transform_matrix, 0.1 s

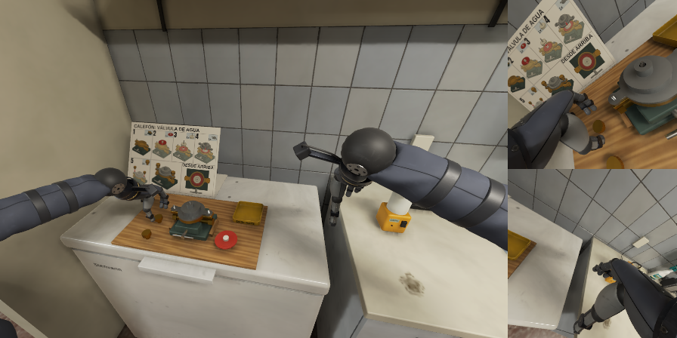R 560 5 222, 0 0 -100, 100 0 0, 96, tips 15 -12 123, 21 106 124, 4 106 125, -13 107 122, -28 104 102. L 477 554 63, 0 0 -100, -97 -22 0, 50, tips 15 -15 124, 24 -79 125, 6 -79 125, -10 -42 59, -22 -41 53. Base. Camera 132 37 553, 78 34 -52, 40 -92 0
right matrix: 0.000 1.000 0.000 0.560 1.000 0.000 0.000 0.005 0.000 0.000 -1.000 0.222; gripper: 0.096; thumb: 0.015 -0.012 0.123; index: 0.021 0.106 0.124; middle: 0.004 0.106 0.125; ring: -0.013 0.107 0.122; little: -0.028 0.104 0.102
left matrix: 0.225 -0.974 -0.001 0.477 -0.974 -0.225 0.000 0.554 0.000 0.001 -1.000 0.063; gripper: 0.050; thumb: 0.015 -0.015 0.124; index: 0.024 -0.079 0.125; middle: 0.006 -0.079 0.125; ring: -0.010 -0.042 0.059; little: -0.022 -0.041 0.053
base: 0.000 0.000 0.000

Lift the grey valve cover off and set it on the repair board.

right matrix: 0.000 1.000 0.000 0.561 1.000 0.000 0.000 0.005 0.000 0.000 -1.000 0.222
left matrix: 0.225 -0.974 -0.002 0.484 -0.974 -0.225 0.000 0.526 -0.001 0.002 -1.000 0.090; gripper: 0.083; thumb: 0.015 0.003 0.124; index: 0.024 -0.096 0.125; middle: 0.006 -0.096 0.125; ring: -0.010 -0.041 0.063; little: -0.021 -0.039 0.057
